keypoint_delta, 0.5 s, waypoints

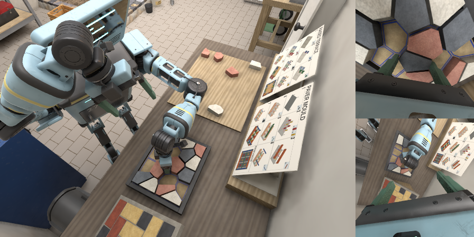R -129 431 342, 36 93 4, 90 -36 23, 110. L -63 870 344, 0 100 0, 11 0 -99, 81. Base. Camera 927, -1 83 56, 100 1 0

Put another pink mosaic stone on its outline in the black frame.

R500501501 L502488504502500485498500515 B500500500
